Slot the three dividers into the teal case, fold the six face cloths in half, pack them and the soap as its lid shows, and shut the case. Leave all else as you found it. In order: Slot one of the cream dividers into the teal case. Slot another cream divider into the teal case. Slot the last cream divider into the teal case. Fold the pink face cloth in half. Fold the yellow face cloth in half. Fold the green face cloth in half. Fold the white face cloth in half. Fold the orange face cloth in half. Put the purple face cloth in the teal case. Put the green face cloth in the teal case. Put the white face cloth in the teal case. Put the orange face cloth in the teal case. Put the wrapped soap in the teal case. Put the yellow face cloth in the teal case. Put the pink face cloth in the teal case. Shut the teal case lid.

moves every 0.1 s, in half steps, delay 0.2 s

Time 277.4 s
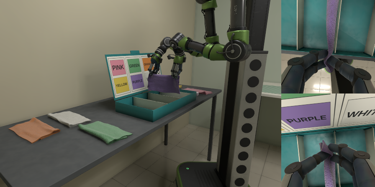C513 R520545590476595522563498577000t500494641i512508644m488509644e629502602 L558545560487599509563501578000t500507642i512492645m488492645e614504481

R454502464 L456502465
R448506459501498502500 L450506458
R446508458501498502500 L448510457
R449512455501498504500 L450514457
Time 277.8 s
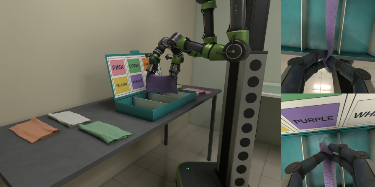C513 R514546585476594522563498577000t500494641i512508644m488509644e622504602 L552546555487599509563501578000t500507642i512492645m488492645e614504483

R451518456 L452518458499500502500
R461526461501500502500 L462526463
R470532469 L472532469
R484536480 L483538478
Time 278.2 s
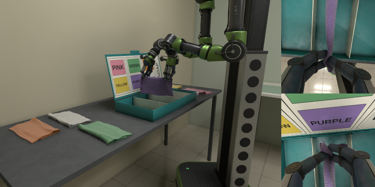C513 R506548579475594522563498578000t500494641i512508644m488509644e614504601 L544548548487599509563501578000t500507642i512492645m488492645e613504485

R490540486 L490540486
R495540491 L495540491
R495540491 L495540491
R495540491 L495540491
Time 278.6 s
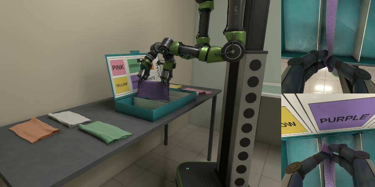C513 R501555574475594523563498578000t500494641i512508644m488509644e609505599 L539555544487599509563502578000t500507642i512492645m488492645e612504486

R495538491 L495538491
R496526495 L496526493
R499512496 L499514496
hold
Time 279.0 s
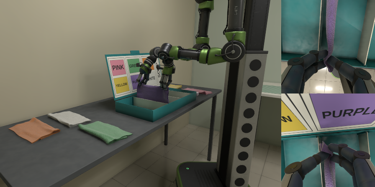C513 R500562573475594523563498578000t500494641i512508644m488509644e608505599 L538562542487599508563502578000t500507642i512492645m488492645e612504486

hold
hold
L502498499
hold
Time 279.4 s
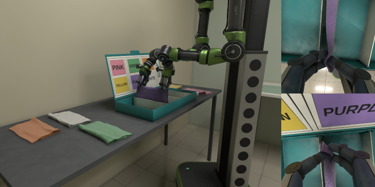C513 R500563572474594522563499578000t500494641i512508644m488509644e608505599 L538563542486599508563502578000t500507642i512492645m488492645e612504486

hold
hold
hold
hold
hold
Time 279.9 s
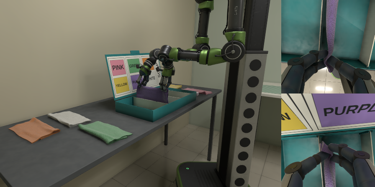C513 R500563572474594522563499578000t500494641i512508644m488509644e608505599 L538563542486599508563502578000t500507642i512492645m488492645e612504486

R502514501 L502514501
R502528501 L502528501
R506538507 L506538507
R510538512 L510536512
R515536516 L515534516
R518532520 L518532520
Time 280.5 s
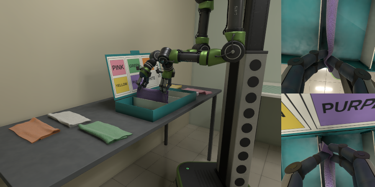C513 R500568573474594523563498578000t500494641i512508644m488509644e608505599 L538568543487599508563502578000t500507642i512492645m488492645e612504486

R521530523 L521530523
R522528525 L524530524
R523528527 L524528524
R523528527 L522528525
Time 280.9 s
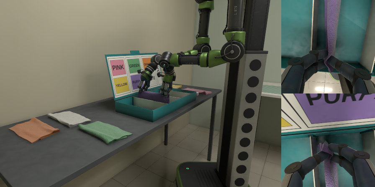C513 R503574576474594522563499578000t500494641i512508644m488509644e611505600 L541574546486599508563502578000t500507642i512492645m488492645e612504486

R524528524 L522528525
R522528525 L522528525
R519528523 L522528525
R522530525 L521528523
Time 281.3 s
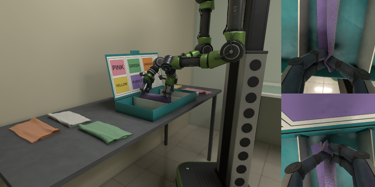C513 R507579581474594522563499578000t500494641i512508644m488509644e614504600 L545579551486599508563502578000t500507642i512492645m488492645e611504485

R522530525 L519528523
R522530525 L521530523
R519528523 L521530523
R519528522m500483492 L521530523
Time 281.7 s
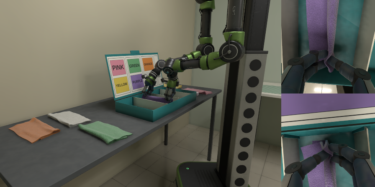C513 R510584585474594522563499578000t500494641i512508644m488509644e617504601 L548584555486599508563502578000t500507642i512492645m488492645e610504486

R518524518 L518524518
R514518513 L512518513
R509510510 L509510508
hold
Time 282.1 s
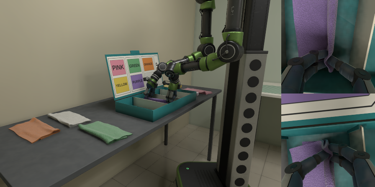C513 R513589589474594522563499578000t500494641i512509644m488509644e618504601 L551589559486599508563502578000t500507642i512492645m488492645e609505487

hold
L502498499
hold
Lt500479488
Rt500510495i500491496m500491496 Lt500488494i500510495m500510495
R502496499t500492502i500507501m500507501 L502498499t500507501i500493500m500493500
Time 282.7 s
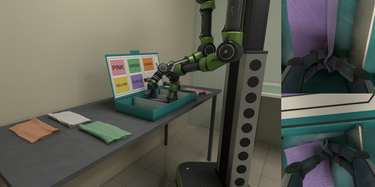C513 R514590590474594522563499578000t500493641i512509644m488509644e618504601 L552590559486599508563502578000t500507642i512492645m488492645e608505487

R502494499t500479505i500518503m500518503 L502496499t500521504i500481502m500482502
R502494499t500476504i500520502m500520502 L502494499t500524504i500480502m500480502
R502492499t500482503m500515502 L502490499
R504490499t500493501i500506500m500512501 L504490501t500513501i500493500m500493500
R504486501t500499500m500509500 L505486503t500510501i500498500m500498500
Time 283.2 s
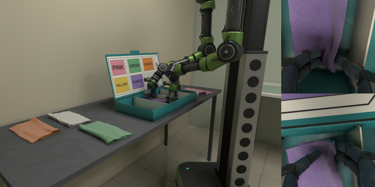C513 R513589589474594523563498578036t500472645i512527646m488524646e618504601 L551589559487599509563501578035t500526645i512474647m488474647e609505486

R505484503t500501500m500508500 L505484503
R505480503 L505480503
R505476503 L504476501t500504500
R504466501m500506501 L504466501t500502500
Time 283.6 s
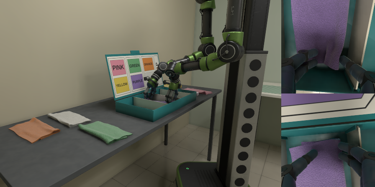C513 R513586589474594523563499578040t500471645i512528646m488528646e620504601 L552586559487599509563501578044t500533646i512472647m488472646e609504486

R504458501 L504458499t500499500
R506452498 L503452497t500496500
R507448496m500498500 L505448496t500495500
R510440491497500497500m500495500 L510440493499500498500
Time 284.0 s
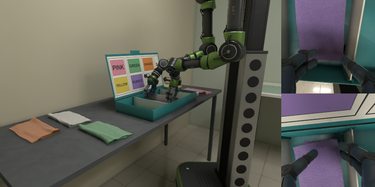C513 R514580590474594522563499578043t500471645i512528646m488533647e622504601 L552580559486599509563502578044t500533646i512472647m488472646e611504484

R515430487493500492500 L514432490497500497500
R523430485487500483500 L519432486494498493500
R526438484483500478500 L521438486494498493500
R525454484483500478500 L519456488494500493500
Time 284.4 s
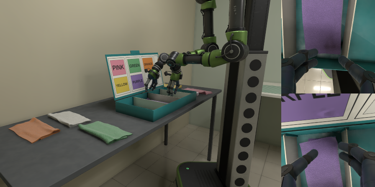C513 R516570588477595520563499578041t500471645i512528646m488529647e624503601 L554570558487599508563502578041t500530646i512472647m488472646e613504483

R519470486486500481500 L516472491496500493500
L509486495
R505494496
hold
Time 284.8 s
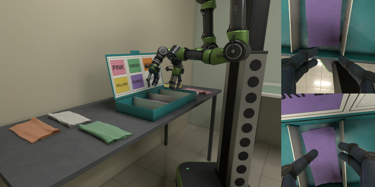C513 R520563585489599511563499578040t500471645i512528646m488528647e623504601 L557563556492600505562501578041t500530646i512472647m488472646e614504481

hold
hold
R492508494503500503500 L510500493
R480518489504500507500 L517500487
R466534483510500512500 L524500482
